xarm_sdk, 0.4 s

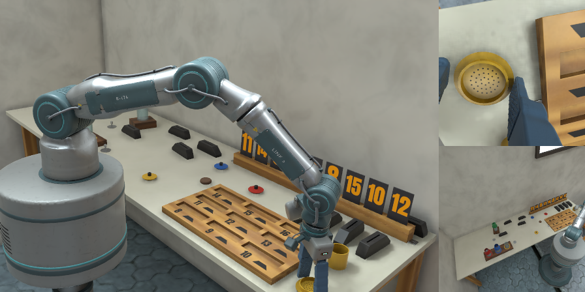R 431 -544 25, 5 13 -99, 34 93 14, 74. Base. Camera -304 -1155 740, 55 75 -37, 81 -58 3
arm.set_servo_cartesian([431.3, -543.8, 24.8, 172.1, 0.2, 159.9])
arm.set_gripper_position(699)
base.move(0.0, 0.0, 0.0)

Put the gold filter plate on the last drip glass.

arm.set_servo_cartesian([431.6, -543.4, 25.0, 172.1, 0.2, 159.9])
arm.set_gripper_position(529)
base.move(0.0, -0.3, 0.0)
